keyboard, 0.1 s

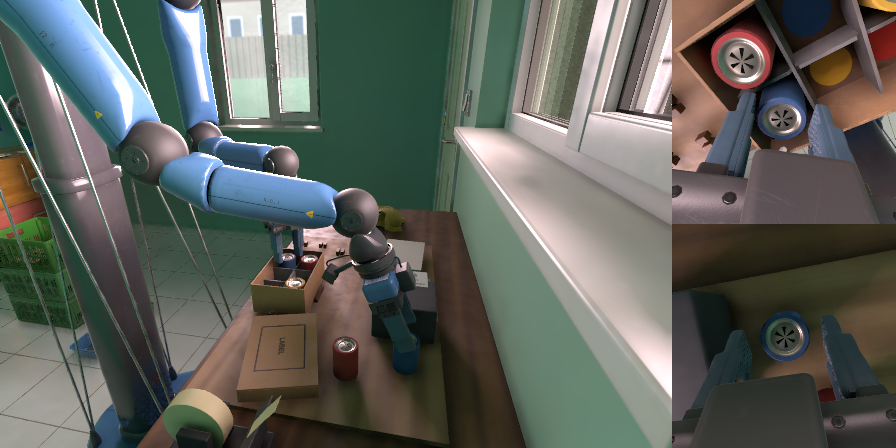R 113 394 483, 40 91 -8, -20 0 -98, 60. L -122 397 775, 0 100 0, -78 0 -62, 46. Base. Camera 1282, 0 38 92, 100 1 0

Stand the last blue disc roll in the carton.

R> a1 f4 L> d1 r12 w1
